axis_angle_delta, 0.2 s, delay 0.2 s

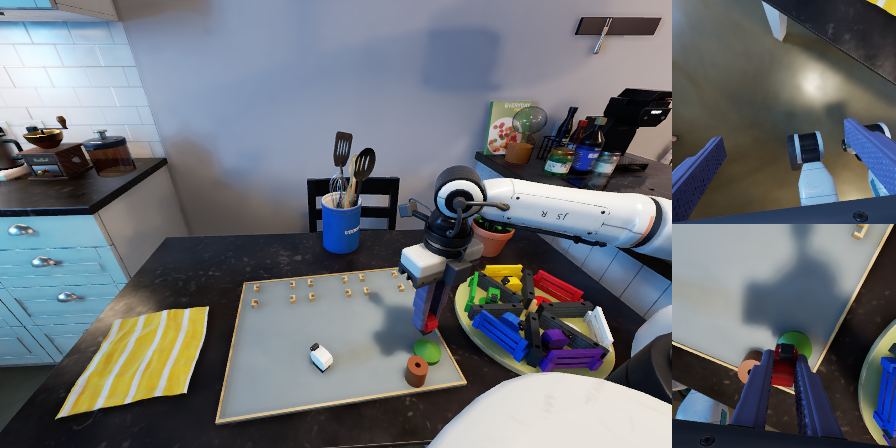R 283 -419 109, 0 1 -100, -31 -95 -1, 21. L 396 194 200, 0 0 -100, 0 -100 0, 128. Base. Head -42 31. Camera 137 -60 524, 64 -57 -51, -67 -74 0

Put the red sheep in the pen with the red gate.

right position: -3.7 -9.3 0.3; rotation: -0.19 0.03 0.98 2.8; gripper: 0.0
left position: 0.0 0.0 0.0; rotation: 0.95 -0.15 -0.26 0.1
base: 0.0 0.0 0.0
